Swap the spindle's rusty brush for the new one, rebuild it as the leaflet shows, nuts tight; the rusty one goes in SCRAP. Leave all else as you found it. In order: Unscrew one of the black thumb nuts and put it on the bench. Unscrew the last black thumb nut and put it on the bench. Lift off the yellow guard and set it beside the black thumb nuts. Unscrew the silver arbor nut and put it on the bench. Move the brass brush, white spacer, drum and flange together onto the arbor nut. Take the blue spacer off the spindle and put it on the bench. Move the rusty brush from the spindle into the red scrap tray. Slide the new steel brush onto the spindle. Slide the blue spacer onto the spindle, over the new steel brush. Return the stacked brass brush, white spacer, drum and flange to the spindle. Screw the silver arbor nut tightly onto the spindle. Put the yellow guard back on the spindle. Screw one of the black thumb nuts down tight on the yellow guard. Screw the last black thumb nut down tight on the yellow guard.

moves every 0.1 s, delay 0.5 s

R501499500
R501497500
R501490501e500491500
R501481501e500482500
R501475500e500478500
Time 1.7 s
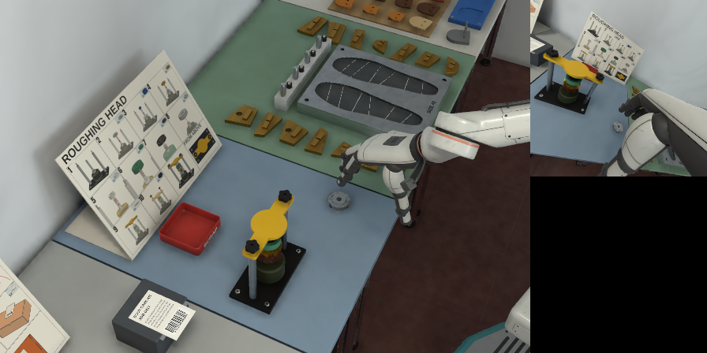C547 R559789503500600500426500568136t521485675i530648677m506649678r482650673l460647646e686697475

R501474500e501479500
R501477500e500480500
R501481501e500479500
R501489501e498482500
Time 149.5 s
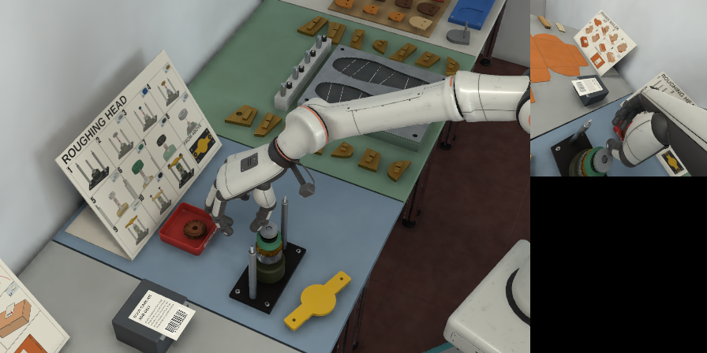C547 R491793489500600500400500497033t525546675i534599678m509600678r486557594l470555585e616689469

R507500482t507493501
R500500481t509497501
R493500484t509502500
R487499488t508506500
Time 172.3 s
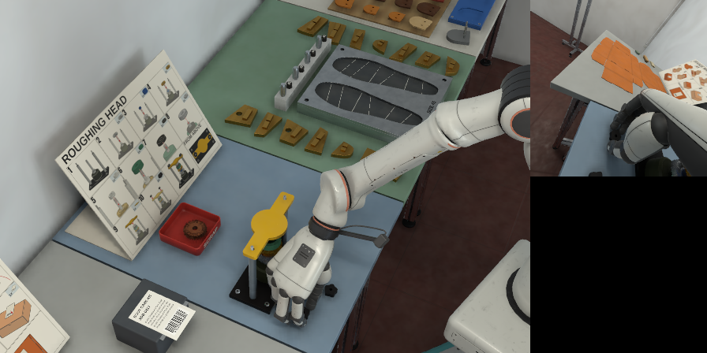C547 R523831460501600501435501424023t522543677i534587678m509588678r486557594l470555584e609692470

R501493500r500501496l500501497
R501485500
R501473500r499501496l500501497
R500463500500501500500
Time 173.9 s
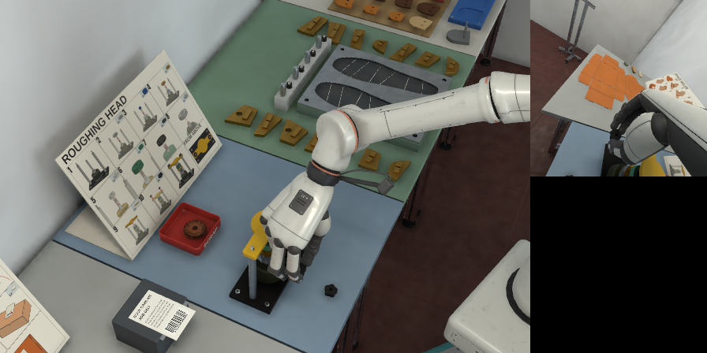C547 R519790461500600501434501425020t522546676i534587678m509588678r486560580l469559572e628685465

R472505513
R482506508
R493504503
hold
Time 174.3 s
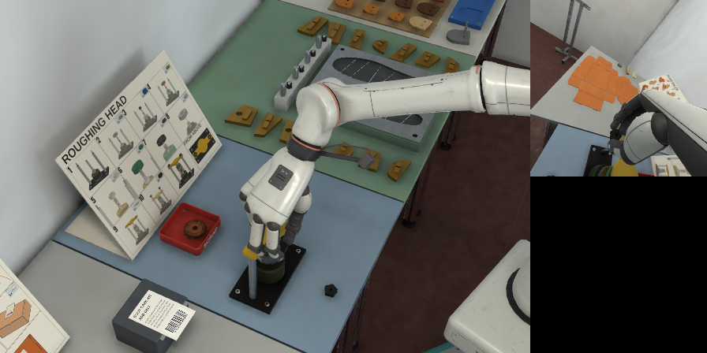C547 R508779466500600501434501425020t522546676i534587678m509588678r486560580l469559572e624686467

hold
R501498500
R501499500500500501500
R501502500500500502500
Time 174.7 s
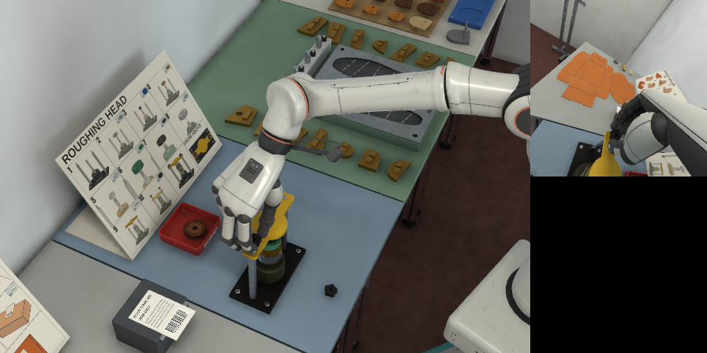C547 R496782471501600500433501426020t522546676i534587678m509588678r486560580l469559572e611691471

R502505500500500503500
R502506500
R502505500t501513497m499493497r500501499
R502505500
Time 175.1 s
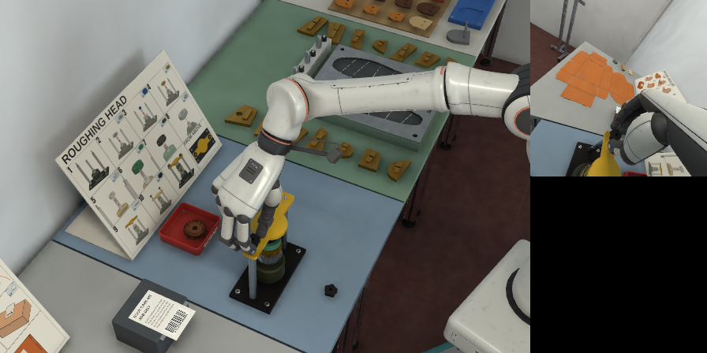C547 R496782471500600501433501426020t522546676i534587678m509588678r486560580l469559572e611691471

R501504500
hold
hold
hold
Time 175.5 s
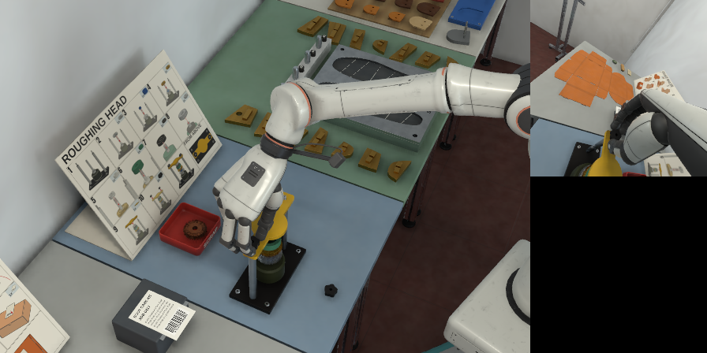C547 R496784471498600501433499426020t522546676i534587678m509588678r486560580l469559572e612691471

R502499500499512500500t502516495i498491497m500491496r499500500
R502499500499524500500t503528490i497485495m500485494r499500501l500499501
R502499500500529500500t504537485i497481493m499481491
R502499500500531500500i497480493
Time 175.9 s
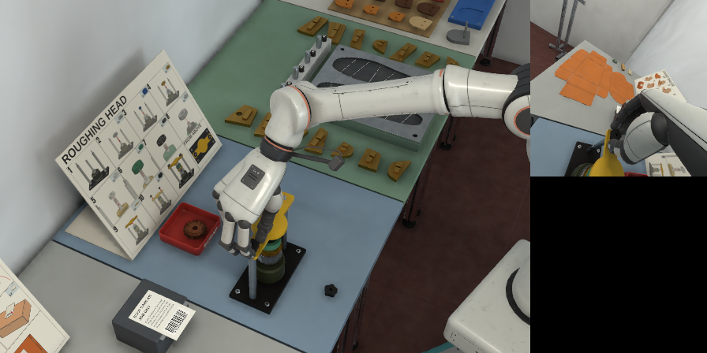C547 R496786470498600500433499426020t522546677i534587678m508588678r486561579l469559572e611691471

R502499500500529500500r500501499l501501499
R502499500500526500500i496480493
R502499500501522500500
R502499501501520500500
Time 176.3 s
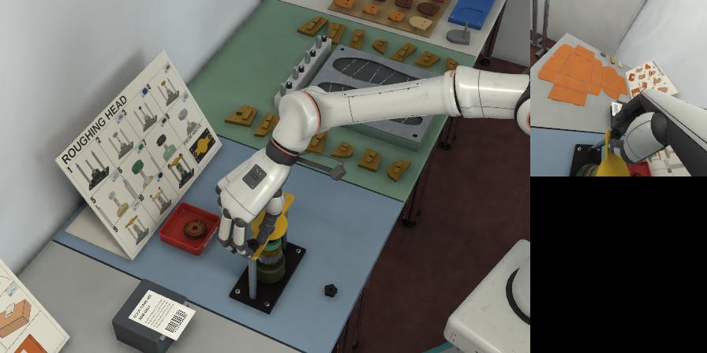C547 R496786470499600500418499443019t522547676i534586678m509587677r485561580l469559573e615689469

R502499501501519500500
R502499501501518500500
R502499501501518499500
R502499501501519499500
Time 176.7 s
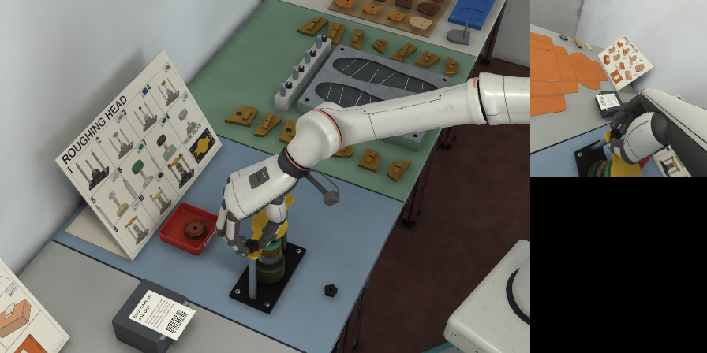C547 R496786470499600499402499481017t522548676i534587678m508587677r486561580l469560572e623686465

R502499501501520499500
R502499501501521499500
R501499501501521499500
R501499501501521499500t501527490i497484494m500486494
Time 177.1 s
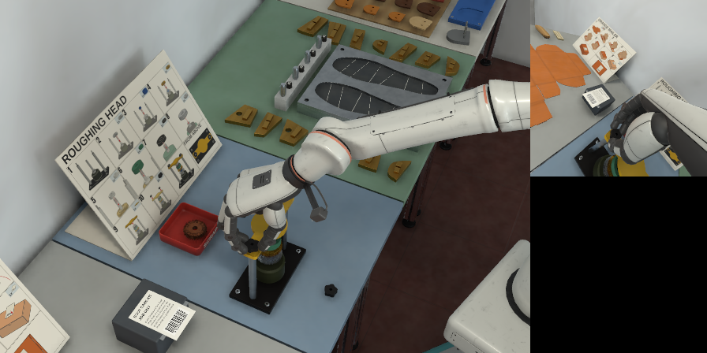C547 R496785470499600499400499510017t523548676i534587678m508587677r486561580l469560572e627685463

R502499501501513499500t500510497i499495498m500495498
Rt499500500i500501500m500501500
Rt500499500i500501500m500502500
Rt500499500i500502500m500502500
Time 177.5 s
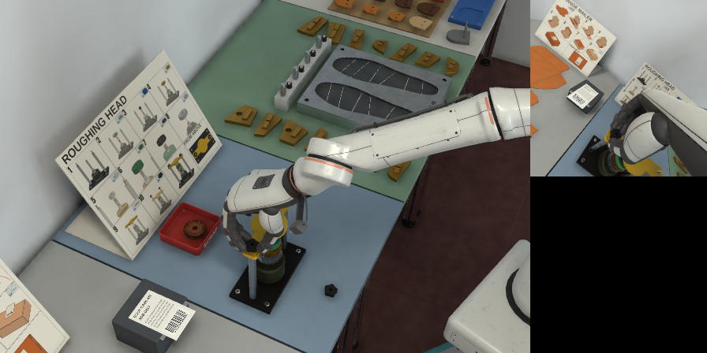C547 R496785470499600499408500539017t523548676i534587678m508587677r486561580l469560572e626685461

Rt500498500i500502500m500502500
Rt499494500i500505500m500505500r500499502l500499502
R501499501t499493500i499505500r500500505
Rt499495500m501503501r500497508l501497507
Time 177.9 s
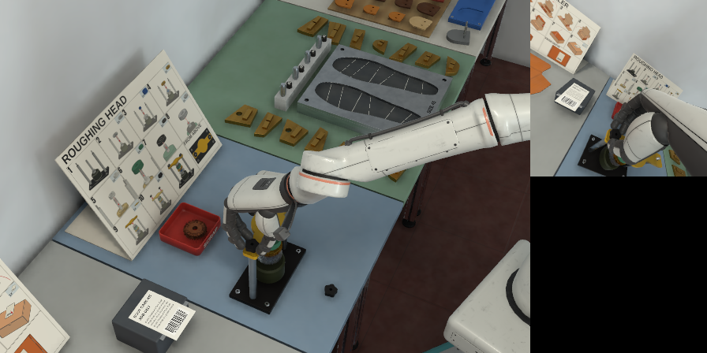C547 R496785470500600499415500553021t523546677i534588678m508588677r486561580l469560572e624685460

R500499501t499498500i500501500r500499504l501498504
R495498504t499498500i500501500m501502500r500496506l501498507
R489497507r500497505l501499506
R487498504m500502500r500499506
R488499498r500500503
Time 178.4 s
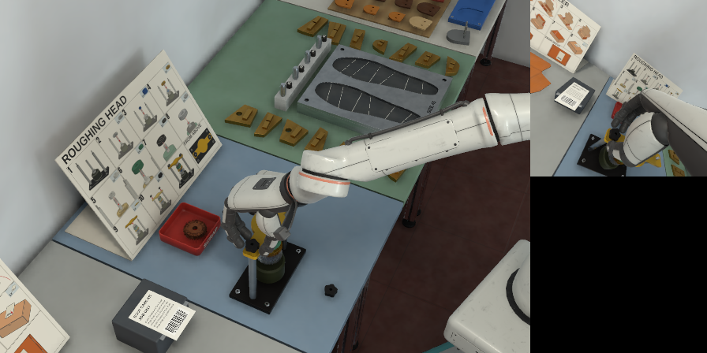C547 R496785470500600500415500553032t522540677i534594678m508593677r486561582l469559574e624686460

R487499497501500501500t502507499r500501502l500500501
R486499501t503511499
R488500507t503515498
R491500512t500517497
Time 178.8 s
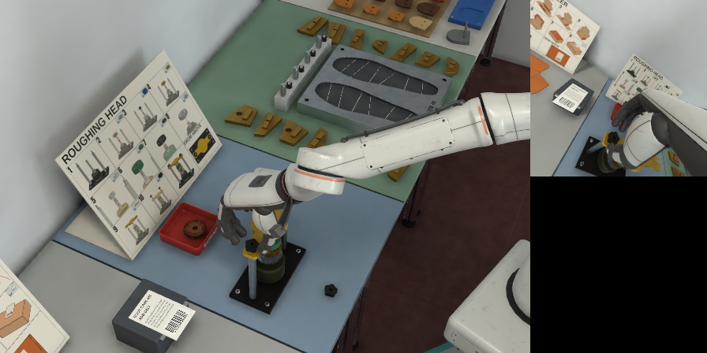C547 R494785471501600500415501553039t521535677i534596678m509595678r486557590l469556582e622686460

R497499516t495518497
R502500517t491514497
R508500515t487508498
R513500511t489500500
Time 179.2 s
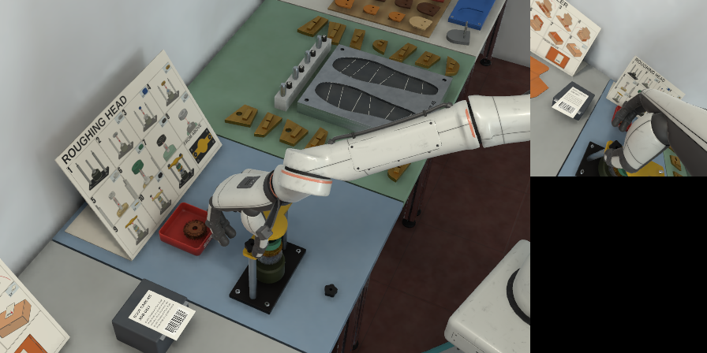C547 R488785470501600500415501553049t523526678i533596678m509596678r486557593l469556584e617688459

R514499504t494496501
R513498499t499492502
R512499494t503491502
R510500490t505490502
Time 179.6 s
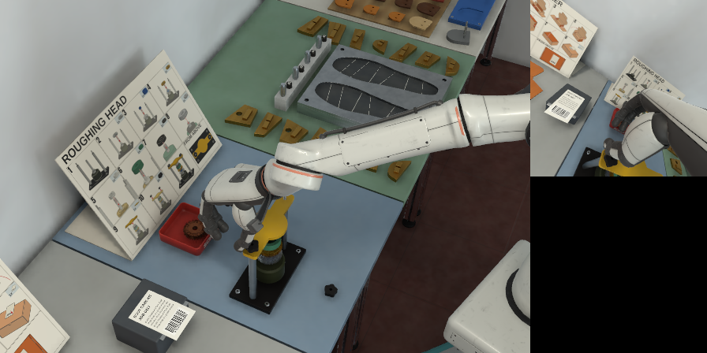C547 R485785475500600500415500553029t528546675i533596678m509596678r486557593l469556584e615689461

R505500487t506490502
R501500485t508490502
R495500486t511493502
R490500489t512499501
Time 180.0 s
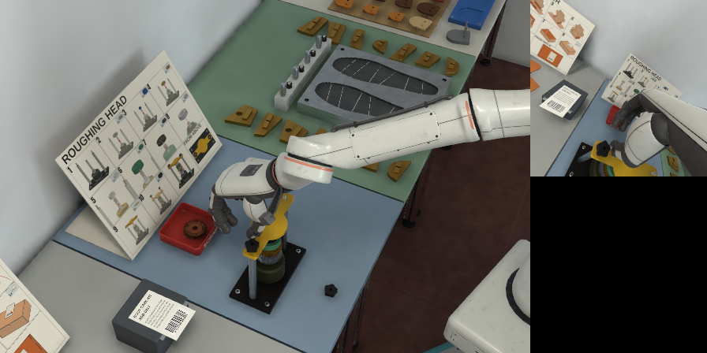C547 R490785478500600500415500553029t516546675i533596678m509596678r486557593l469556584e619687461

R487500495t509504500
R487499501t505507499
R489499507t502509499
R492499511t499511499
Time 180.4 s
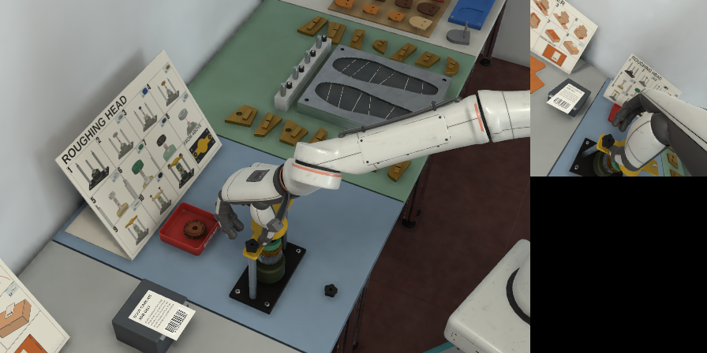C547 R493785474500600501415500552041t515533676i533596678m509596678r486557593l469556584e622686460

R496499514t495513498
R501499516t493513498
R507499515t490509498
R512499513
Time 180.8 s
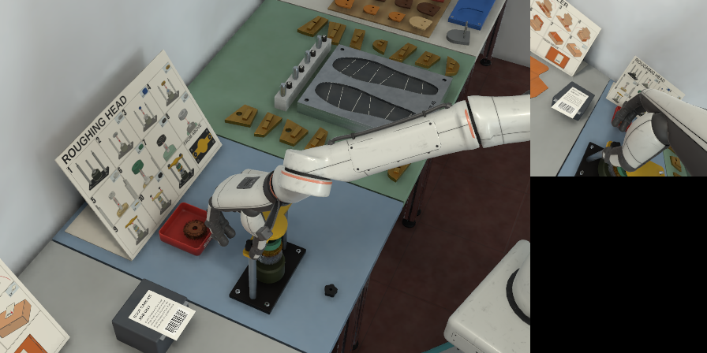C547 R488785470501600500415500552047t527527678i533596678m509596678r486557593l469556584e617688459

R515499507t485496501
R516500500t487492501
R515502494t488488502
R511502490t494487502
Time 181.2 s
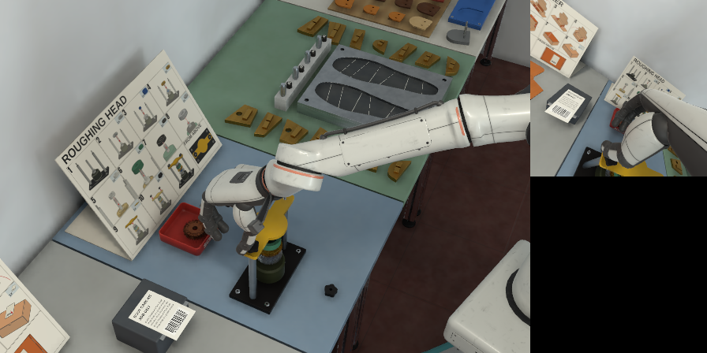C547 R485785474500600500415500553036t535539676i533596678m509596678r486557593l469556584e615689460

R505500487t499489502
R500499487t503491502
R495499488t506494502
R491499491t509498501
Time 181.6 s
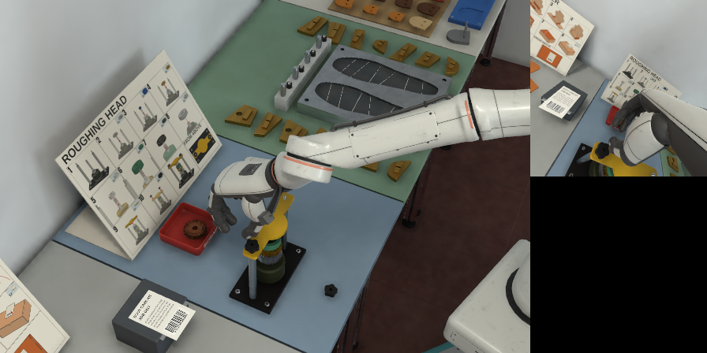C547 R490785478500600500415500553027t520548674i533596678m509596678r486557593l469556584e619687461

R488499495t510502501
R487499501t510507500
R488499507t508512499
R490499512t504516498
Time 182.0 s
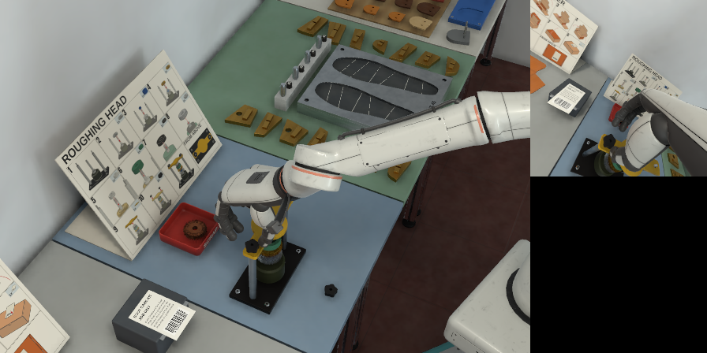C547 R493785473500600501415500553041t511534676i533596678m509596678r486557593l469556584e621686460

R495499515t500519497
R501499517t494518497
R507499515t491513498
R512499514t489509499
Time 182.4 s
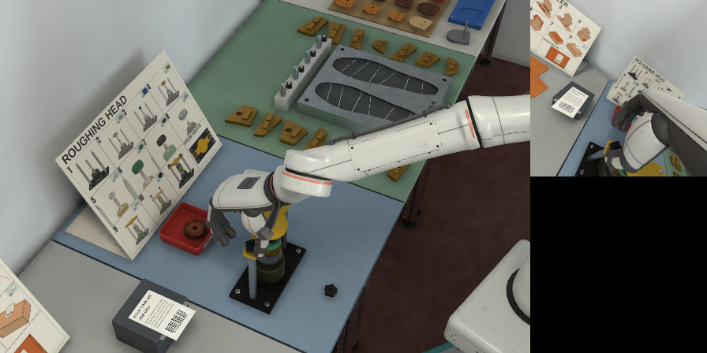C547 R488785470501600500415500552051t521523678i533596678m509596678r486557593l469556584e617688459

R515499509t486499500
R516500501t488494501
R514500494t488489502
R511499489t493487502
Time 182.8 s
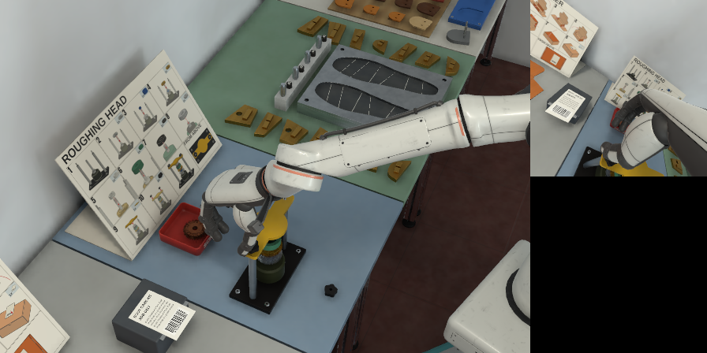C547 R485785474500600500415500553038t536536676i533596678m509596678r486557593l469556584e615689460

R505499487t498488502
R501500487t503491502i500498500m500498500
R502500489t507493502
R506501491t510497502
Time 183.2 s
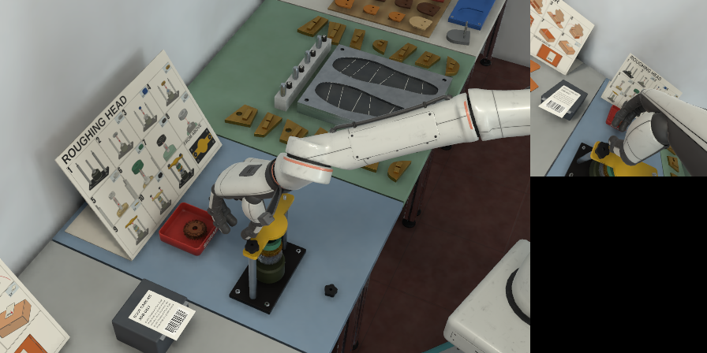C547 R490785478500600500415500553025t521550674i533596678m509596678r486557593l469556584e619687461

R508500493t511500502
R509499496t506503500
R507500498t502504499
hold
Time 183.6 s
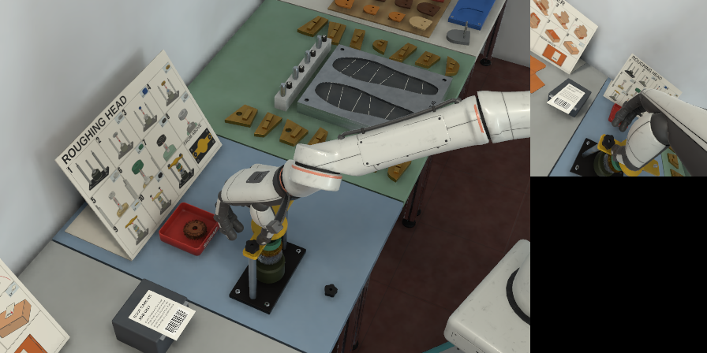C547 R493785474500600501415500552037t510538675i533596678m509596678r486557593l469556584e621686460

R501499500t499502500
hold
hold
hold
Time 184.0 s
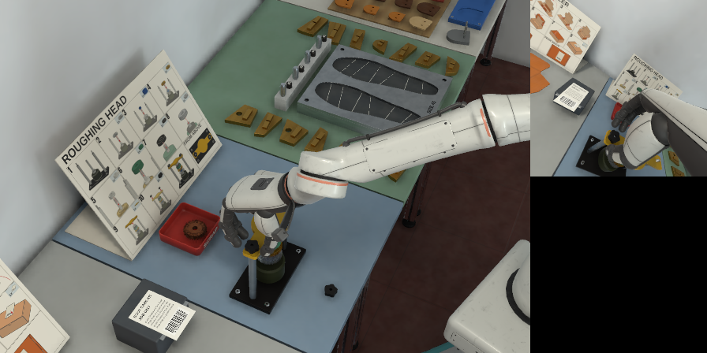C547 R496786470500600501415500552037t522535678i533594678m509594678r486557593l469556584e624686459

R501499501500491500500
R501499500500482500500
R502499501499479500500
R502499501499479500500
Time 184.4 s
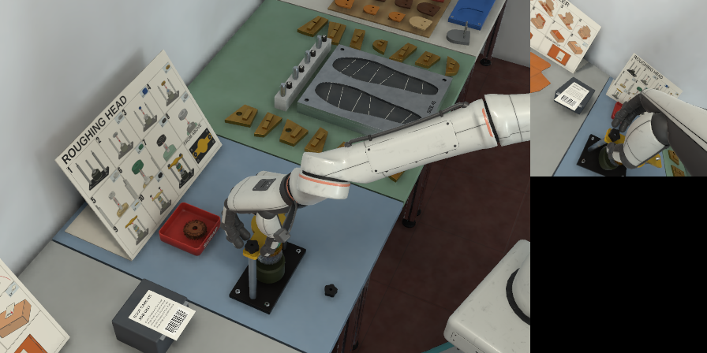C547 R496786470500600500415500553034t522539677i533594678m509594678r486557593l469556584e624686459

R501498501499480501500
R501498501499481501500
R501499501499482501500
R501499501499481501500
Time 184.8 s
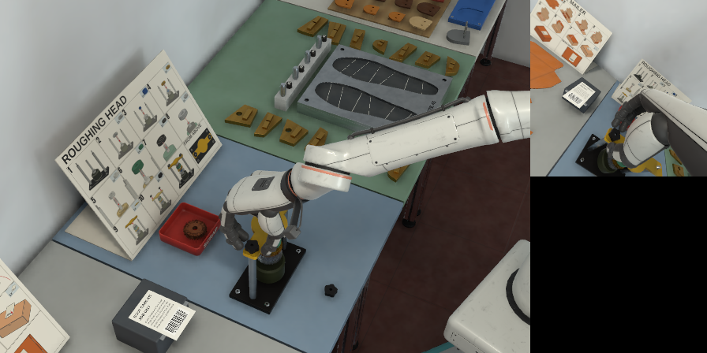C547 R496786470501600501407500537034t521539677i533594678m509594678r486557593l469556584e625685460

R500499501499481500500
R500499501499480500500
R501499501499478500500
R501498501499476501500
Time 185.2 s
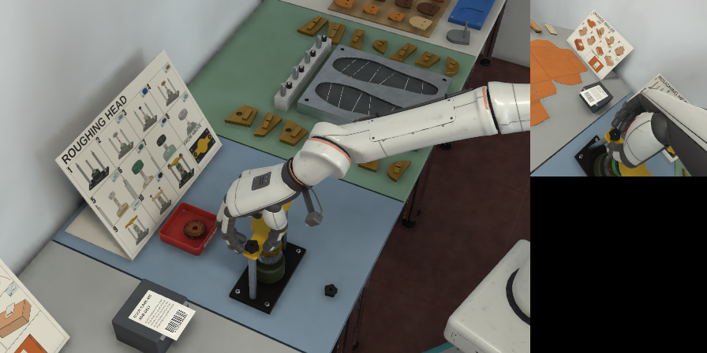C547 R496786470501600501400501509034t521539677i533594678m509594678r486557593l469556584e626685462

R501499501499472501500
R500499501499469500500
R500499501499464500500
R500499501499460499500
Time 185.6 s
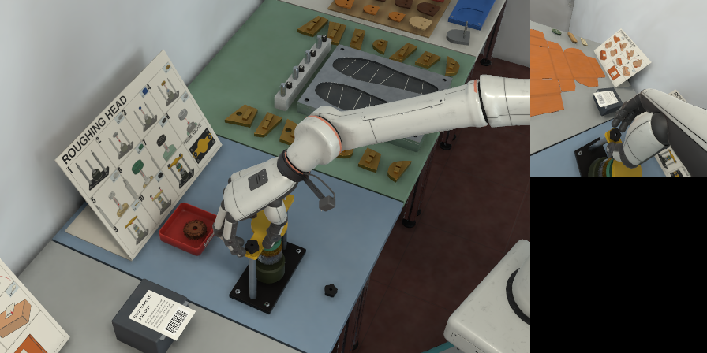C547 R496786470501600501402501479034t521539677i533594678m509594678r486557593l469556584e623686464

R501500501499457499500
R501500501498456499500t500504500i500497500m500497500
R501500501499460499500t500506500i500495500m500495500
R500500500499467498500i500495500m500495500
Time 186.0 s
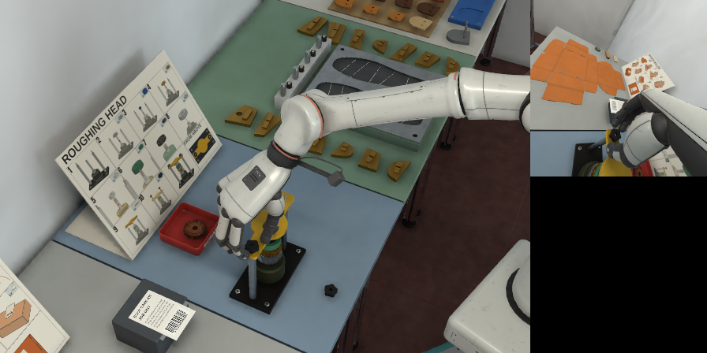C547 R496786471500600502420501440034t521539677i533594678m509594678r486557593l469556584e616689468

R501499499499481498500t500505500i500495500m500495500
R501500500t500504500i500495500m500495500
Rt501514496i499494498m500494498r500500498l501500499
Rt502526490i498488495m500489494r500500496l501501496
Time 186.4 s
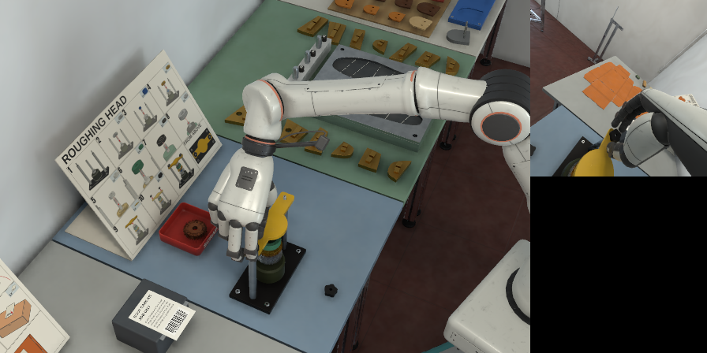C547 R496786471499600501472501404030t522541677i534592678m509593678r486557593l469556584e600698475

Rt502528489i498487495m500488494r500500496
Rt501520493i498491497m500492496r500500496l501501496
R502498500500502500500t501523492i498489496m499490495r500500496l501501497
R502498500500513500500t502528490i497487496m499487495r500501496l501501497
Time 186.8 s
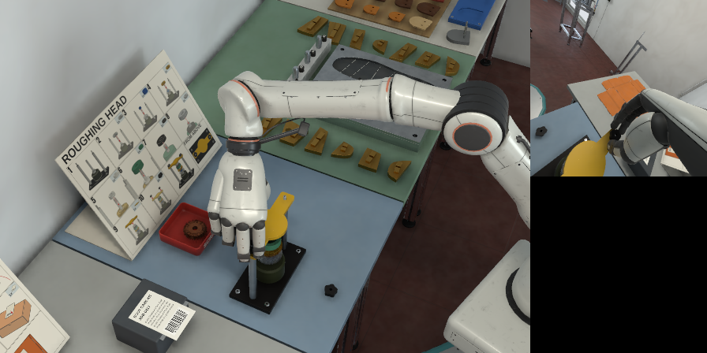C547 R495786471500600500496500400022t522545677i534588679m509588679r486557593l469556584e590705477

R502498500500525500500t503531489i498485495m499486494r500501496l500501497
R502498499501536500500t504534487i497484494m499484493r500501496l500501497
R502498500501542501500t505533487r500501496l500501497
R502498500500543502500t506532488i497485495r500501496l500501497
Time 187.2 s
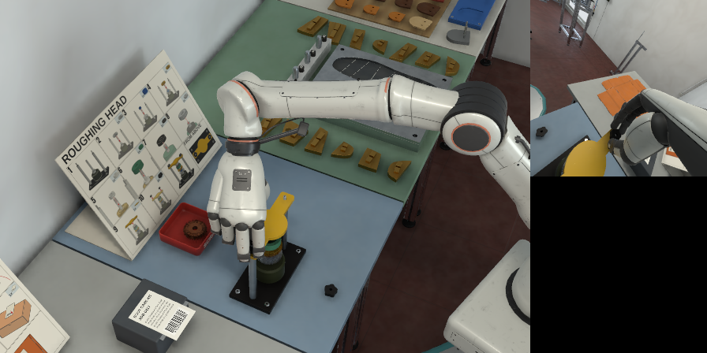C547 R495786471501600500495500400019t522547676i534587678m509588677r486557588l470557580e590706477

R501498500500540502500m500485494l500501497
R501498500501537502500t508531488i498486495r499502498
R501498501502533502500t510528489i498489496m500486494
R501498501502529501500t510521493i498493498m500489496r499502498l500500499
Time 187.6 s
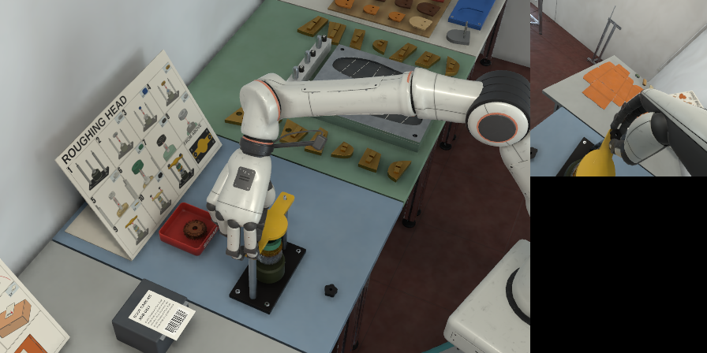C547 R496786471503600500454502411018t519548676i534586677m508587677r486558584l470558576e599699475

R501498501501526501500t509519494i498494498m500490496
R501498501501523501500t510520494i498493498m499489496r500501499
R501499501501521501500t511523493i497491497m499487495
R501499501501519500500t511526491i497489496m499485494
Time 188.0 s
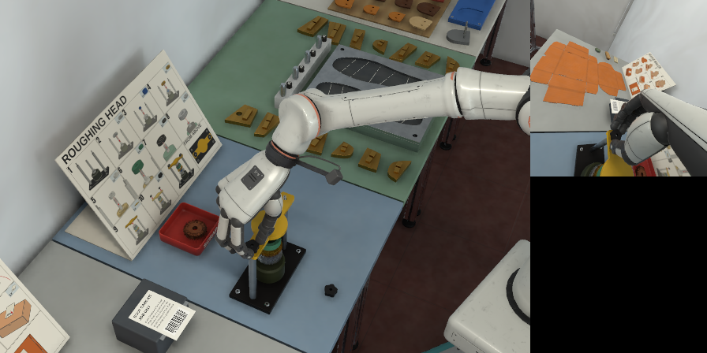C547 R496786470502600499413501451018t517548676i534585677m508588677r486560580l469559572e615689469

R501499501501519500500t512528491i497487496
R501499501501519500500t512527491
R502499501501519500500t513527491
R501499501501520500500t514525491
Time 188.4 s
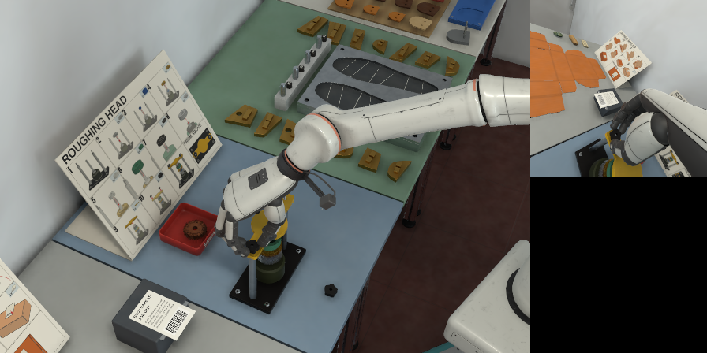C547 R496786470501600499401500486018t517548675i534586677m509589678r486561579l469560572e623686465

R501499501501522499500t515524492i496488496m499487495
R501499501501524499500
R501499500501528500500t516522493m500489495
R501499499501533500500t516522493m500493497
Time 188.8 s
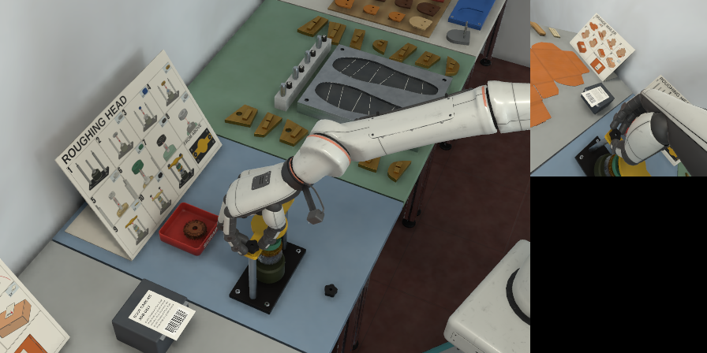C547 R496786470500600499401500513017t516548675i535586678m509588677r486561579l469560572e626685462

R500499499501539499500t516521493i497488496m500495497
R500499500501543499500i496487495m500493497
R499499498501546499500i497486495
R499500499501547499500t516523492m500497499
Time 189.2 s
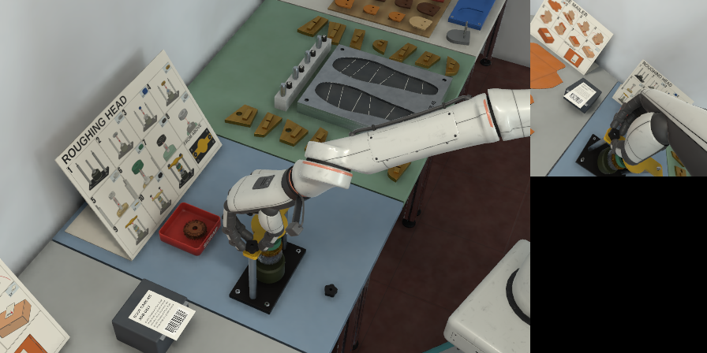C547 R496786470500600499410500543016t516548675i535588678m508584677r486561579l469560572e626685461

R499501500501547499500t513526491i497485495m500494498
R499501500500545499500t505526491i498488496m500493497
R499502500500546498500t505525491
R500505500499543497500t502519493m500492496l501500501
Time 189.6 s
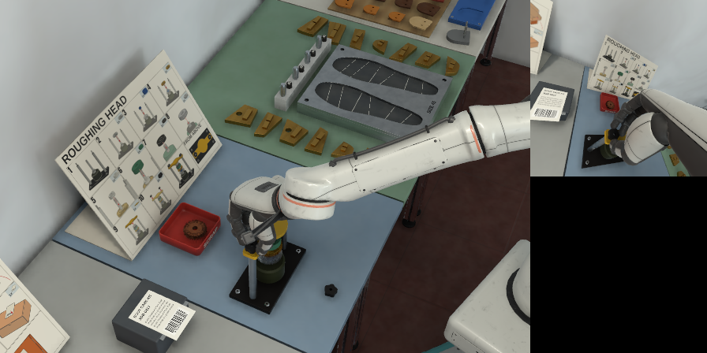C547 R496786470499600500448500586017t519547676i534589678m508583676r486561579l469560572e617688457

R500507500499539498500
R502507500499536498500
R502506500498530498500
R501506500498522499500t508512497i499498500m499493497r500500501
